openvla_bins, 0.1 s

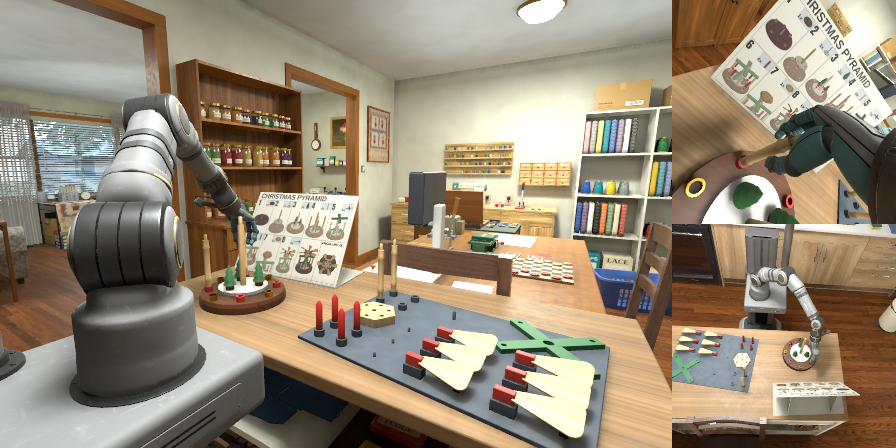R -270 54 1011, 1 99 17, 56 -14 82, 26, tips 13 20 105, 20 59 106, 5 59 106. Base. Camera 1190, 0 -99 -16

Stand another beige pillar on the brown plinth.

128 128 128 128 128 128 84 128 128 128 128 128 128 128 128 128 128 128 128
